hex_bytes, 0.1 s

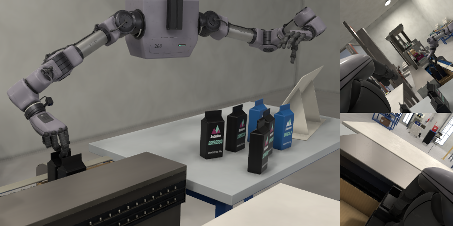R -316 466 1324, 22 98 0, 76 -17 -63, 1, tips 16 35 123, 21 51 125, 5 51 124, -12 43 56, -28 40 50. L 485 201 1864, -39 82 -42, 57 57 59, 96, tips 15 12 123, 26 -106 124, 5 -106 125, -16 -106 122, -40 -102 103. Base. Camera 1354, 1 24 97, 100 -3 0

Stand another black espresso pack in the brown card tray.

800800800800800800FC980080080080280C7F8800800800800800800800800800800800800800800800000800800800800800800800800800800800800800800800800800800
